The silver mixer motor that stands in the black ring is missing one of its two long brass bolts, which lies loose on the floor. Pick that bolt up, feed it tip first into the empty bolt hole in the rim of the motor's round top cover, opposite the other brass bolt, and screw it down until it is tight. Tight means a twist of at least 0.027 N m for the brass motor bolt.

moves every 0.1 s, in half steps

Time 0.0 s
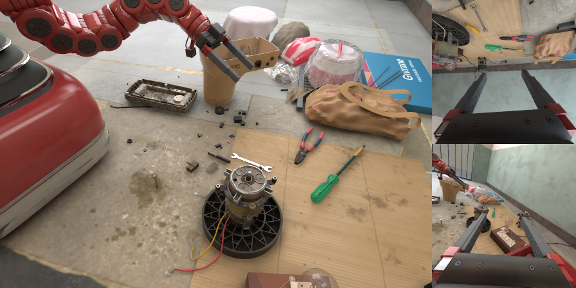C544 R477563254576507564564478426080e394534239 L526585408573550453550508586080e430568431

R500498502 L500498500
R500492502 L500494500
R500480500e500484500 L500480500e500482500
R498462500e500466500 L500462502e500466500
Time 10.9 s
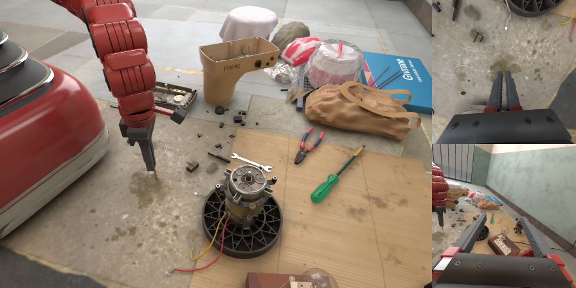C544 R477543254576507564564479426080e394514240 L468616354501600500497500400006e446541398

L516432500501542502500
L516434502502542500500
L519438499502542500500
L523442498500542500500
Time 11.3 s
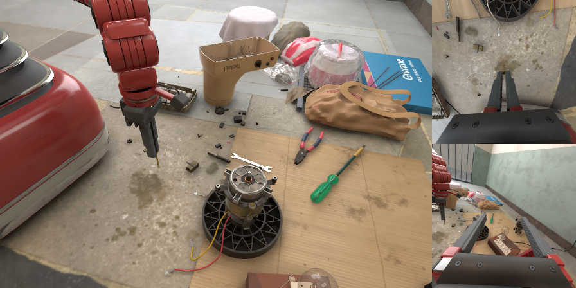C544 R477543254576507564564479426080e394514240 L471604354501600500471500404006e451533399

L530446497500542502500
L534450496500542500500
L538456495500542500500
L545462495500542500500
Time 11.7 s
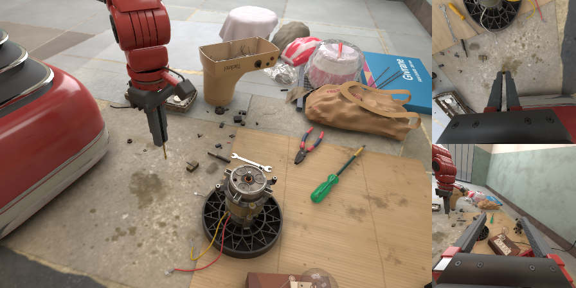C544 R477543254576507564564479426080e394514240 L477595353500600500446500416006e457527398

L547466495500542500500
L551472494500542498500
L557476494500540498500
L562480493500540498500
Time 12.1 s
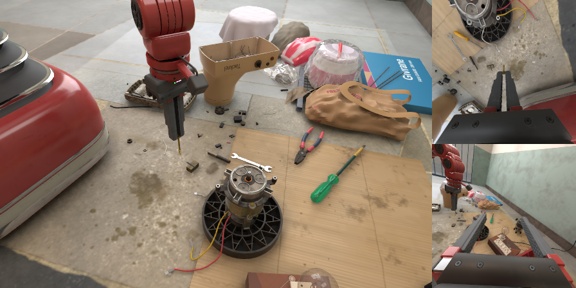C544 R477543254576507564564479426080e394514240 L487590352500600500426499433006e462523394

L564482494500542498500
L565484496500542498500
L566482494500542498500
L566484494500542498500
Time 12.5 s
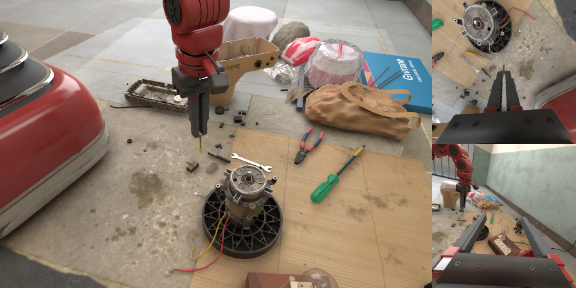C544 R477543254576507564564479426080e394514240 L499587351499600500411499454006e467520388

L564484494500542498500
L560484493500540498500
L553486495501536496500
L542488496501526496500
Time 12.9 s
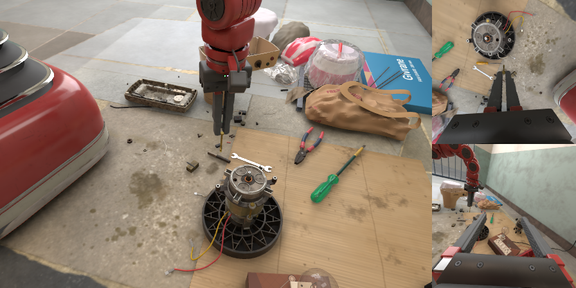C544 R477544254576507564564479426080e394514240 L509585349499600500402499478006e471517379

L529492499500518498500
L515494500
hold
L500498498500502498500
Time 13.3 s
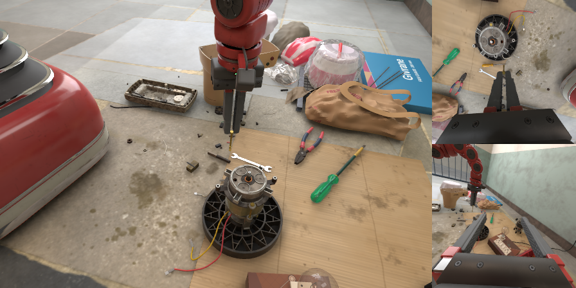C544 R477543254576507564564479426080e394514240 L513584349500600500401500486006e472515376

hold
hold
L507498498498500500500
L514500493
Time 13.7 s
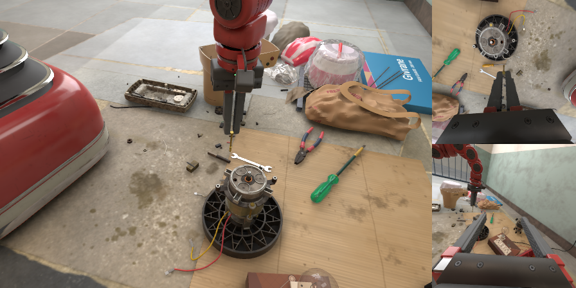C544 R477543254576507564564479426080e394514240 L513584349500600500401500486006e472515375

L526506486499498498500
L534514482499498498500
L531522483
L519530488499500498500
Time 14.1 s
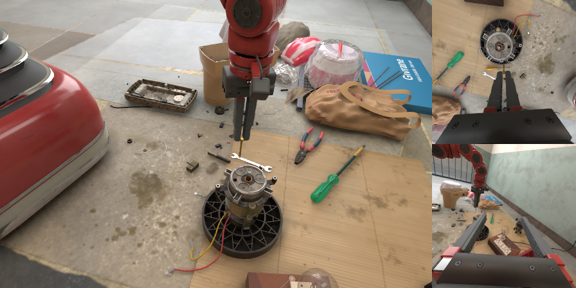C544 R477543254576507564564479426080e394514240 L519587346500600499401500486006e474514367

L512532493
L503532497
L500524498
L502514500
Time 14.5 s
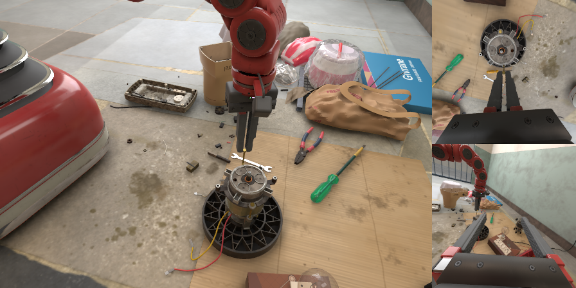C544 R477544254576507564564479426080e394514240 L520593344501600499401501486006e474516364

L500506502
hold
hold
hold
L498500500
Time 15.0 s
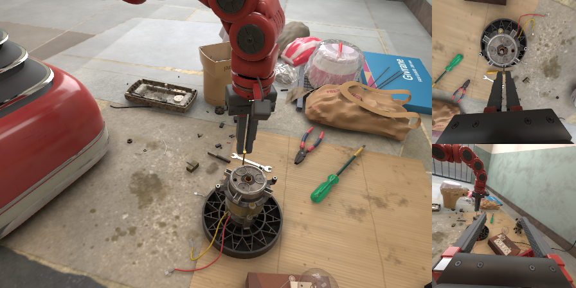C544 R477543254576507564564479426080e394514240 L520594345501600499401501486006e474517364

L500502500
L500504502
L500506502
L498506501
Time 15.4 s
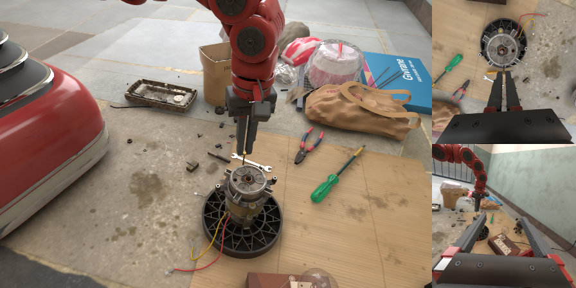C544 R477543254576507564564479426080e394514240 L520595345501600499401501486006e474517364

L498504500
hold
hold
hold
L500502502
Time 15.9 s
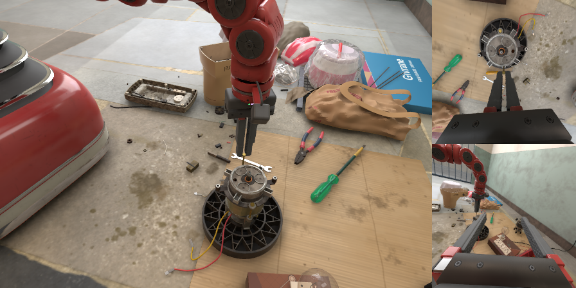C544 R477543254576507564564479426080e394514240 L520596345501600499401501486006e474517364

L500508502
L500516500
L500522500
L500526500
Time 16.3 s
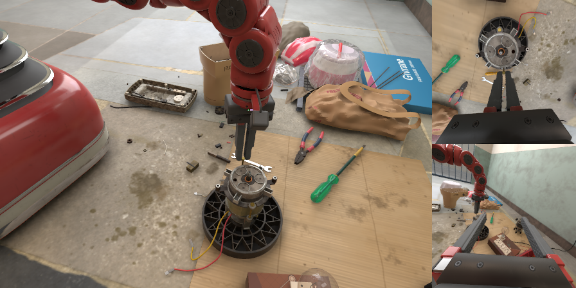C544 R477544254576507564564479426080e394514240 L520599345501600499401501486006e474518363

L500530500
L500530500
L500528500
L502520500
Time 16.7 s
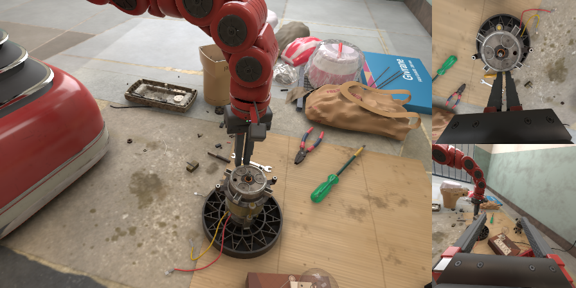C544 R477544254576507564564479426080e394514240 L520605345501600499401501486006e475520361

L500514500
L500508500
L500504502
hold
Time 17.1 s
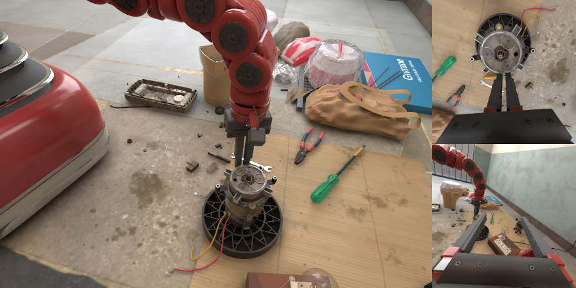C544 R477543254576507564564479426080e394514240 L520607345501600499401501486006e475520360

hold
L500500500500530500500
L502500500502558500500
L502500500502566500500
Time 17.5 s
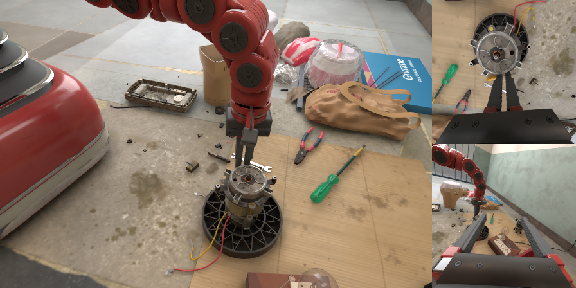C544 R477543254576507564564479426080e394514240 L520607345501600499400501507006e476521361

L502500500502552500510
L500500500500530500509
hold
hold
